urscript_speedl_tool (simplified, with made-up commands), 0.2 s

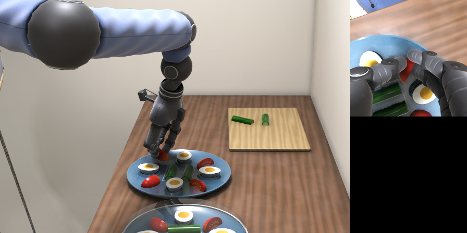R -67 626 1374, -22 94 26, 51 -11 85, 3, tips 0 -14 177, 15 7 177, -15 15 179. Base. Camera 1529, -1 36 93, 100 3 0

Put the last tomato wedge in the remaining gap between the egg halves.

speedl(in_tool([-0.019, -0.005, 0.061, -0.01, 0.02, -0.01]), a=5)
rq_move(255)
set_thumb([0.000, 0.000, 0.000])
set_index([0.000, 0.000, 0.000])
set_middle([0.000, 0.000, 0.000])
set_base([0.000, 0.000, 0.00])
